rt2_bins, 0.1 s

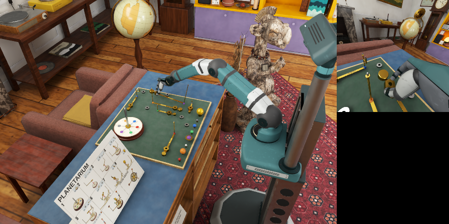R 764 -314 74, 41 28 -87, 48 -88 -5, 12, tips 15 27 124, 15 65 125, 6 44 69. Base. Camera 123 1086 1241, 28 -70 -66, -94 -34 -4

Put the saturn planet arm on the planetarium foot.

0 116 132 133 139 130 117 255 128 128 128 128 128 128 128 128 127 128 128 128
